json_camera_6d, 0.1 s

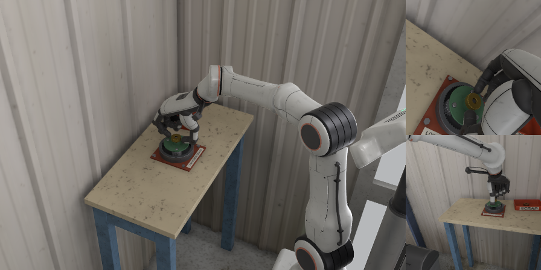R -83 15 1648, -1 76 65, -89 -31 34, 21, tips 23 37 155, 24 97 156, 9 62 105, -14 57 94, -30 56 85. Camera 1880, 2 -76 -65
{"arm": {"position": [-0.083, 0.015, 1.648], "rotation": [-0.457, 0.572, -0.681, -0.889, -0.307, 0.339], "gripper": 0.021, "thumb": [0.023, 0.037, 0.155], "index": [0.024, 0.097, 0.156], "middle": [0.009, 0.062, 0.105], "ring": [-0.014, 0.057, 0.094], "little": [-0.030, 0.056, 0.085]}}

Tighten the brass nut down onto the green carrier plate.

{"arm": {"position": [-0.084, 0.016, 1.649], "rotation": [-0.245, 0.619, -0.746, -0.969, -0.174, 0.174], "gripper": 0.021, "thumb": [0.023, 0.037, 0.155], "index": [0.024, 0.097, 0.156], "middle": [0.009, 0.062, 0.106], "ring": [-0.014, 0.057, 0.093], "little": [-0.030, 0.056, 0.084]}}
